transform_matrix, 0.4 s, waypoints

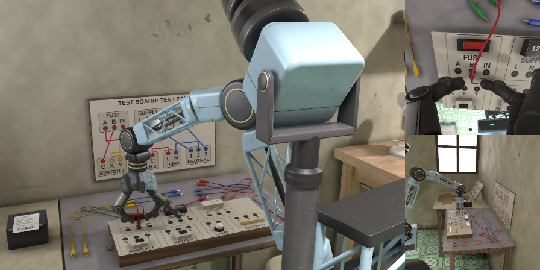R 645 195 894, -2 2 -100, -20 -98 -2, 31, tips 0 -28 158, 30 124 157, 0 26 160, -30 125 157. Camera -469 645 1519, 82 -51 -27, -53 -85 0
matrix: 0.980 -0.199 -0.017 0.645 -0.199 -0.980 0.024 0.195 -0.022 -0.021 -1.000 0.894; gripper: 0.031; thumb: 0.000 -0.028 0.158; index: 0.030 0.124 0.157; middle: 0.000 0.026 0.160; ring: -0.030 0.125 0.157

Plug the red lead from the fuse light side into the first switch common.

matrix: 0.980 -0.199 -0.018 0.631 -0.198 -0.980 0.025 0.198 -0.022 -0.021 -1.000 0.919; gripper: 0.059; thumb: 0.000 -0.041 0.166; index: 0.030 0.124 0.158; middle: 0.000 0.041 0.169; ring: -0.030 0.126 0.157
